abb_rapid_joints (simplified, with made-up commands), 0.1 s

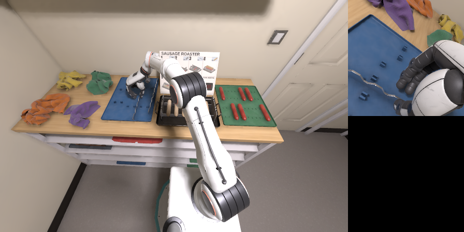R joints -27 48 61 22 69 -100, 652 456 918, -1 3 -100, -1 100 3, 20, tips 21 45 176, 34 86 178, 9 86 178, -14 57 94, -30 55 85. Torso joints 477. Base. Head 3 53. Camera 16 162 1535, 60 3 -80, 5 -100 0
MoveAbsJ [-27.1,48.1,61.2,21.9,68.9,-100.3], v10, fine, tool0;
g_MoveTo 19.6;
Set_thumb [21.4,45.1,176.4];
Set_index [33.6,85.8,178.0];
Set_middle [9.2,86.2,178.1];
Set_ring [-13.9,57.1,93.7];
Set_little [-30.0,55.3,84.8];
Set_torso [477.2];
Set_base [0.0,0.0,0.0];
Set_head [3.0,53.1];

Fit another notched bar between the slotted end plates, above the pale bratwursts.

MoveAbsJ [-27.1,48.4,62.7,23.7,67.3,-101.5], v80, fine, tool0;
g_MoveTo 17.0;
Set_thumb [21.3,46.5,176.4];
Set_index [33.6,85.4,178.0];
Set_middle [9.2,85.8,178.1];
Set_ring [-14.0,57.2,93.9];
Set_little [-30.0,55.3,83.8];
Set_base [0.0,0.1,0.0];
